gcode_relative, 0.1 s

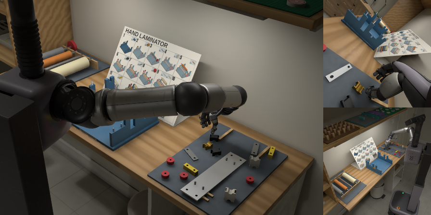R 462 -379 956, 0 0 -100, 49 87 0, 32, tips 13 17 104, 18 62 106, 3 62 105, -11 63 102. Base. Camera -654 -753 1779, 75 38 -54, 46 -89 2

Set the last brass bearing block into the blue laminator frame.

G91 G1 X-0.4 Y0.7 Z-1.5 A0.0 B0.0 C0.0 S32.9
